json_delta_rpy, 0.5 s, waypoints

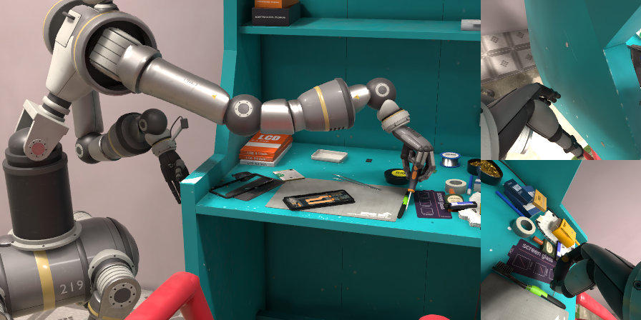R 761 -622 815, -15 -11 -98, 57 -82 1, 13, tips 13 25 104, 20 49 105, 6 52 105, -9 35 47, -18 35 43. L 355 -233 726, -15 -90 -41, -48 -30 83, 81, tips 13 10 103, 18 -89 104, 3 -89 105, -11 -90 102, -24 -88 86. Camera -230 -1834 1407, 39 86 -34, 90 -43 -3

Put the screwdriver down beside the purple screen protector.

{"right": {"position": {"x": -0.5, "y": -9.2, "z": 3.5}, "rotation": {"roll": -0.1, "pitch": 0.2, "yaw": 0.0}, "grip": 0.00, "thumb": {"thumb_x": 0.9, "thumb_y": 8.7, "thumb_z": -2.4}, "index": {"index_x": -0.7, "index_y": -4.7, "index_z": -1.5}, "middle": {"middle_x": -0.4, "middle_y": -3.0, "middle_z": -0.9}, "ring": {"ring_x": -0.3, "ring_y": -0.7, "ring_z": 0.5}, "little": {"little_x": 0.4, "little_y": -0.4, "little_z": 0.4}}, "left": {"position": {"x": -0.2, "y": -0.2, "z": 0.1}}}
